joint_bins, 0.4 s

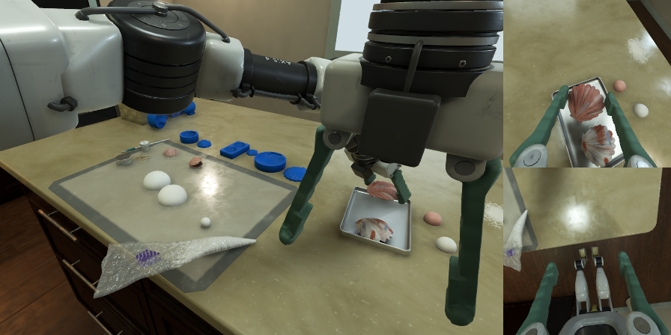R joints 151 9 -96 111 -77 31 -166, 432 -36 1155, 0 0 -100, 0 -100 0, 124. L joints 119 -4 -115 42 -38 0 -59, 870 -7 982, 59 -25 -77, -40 -92 0, 76. Torso joints 460. Camera 238 -50 1340, 72 49 -49, 56 -83 0

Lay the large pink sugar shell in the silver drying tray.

128 128 128 128 128 128 128 255 117 125 125 120 136 126 124 153 128
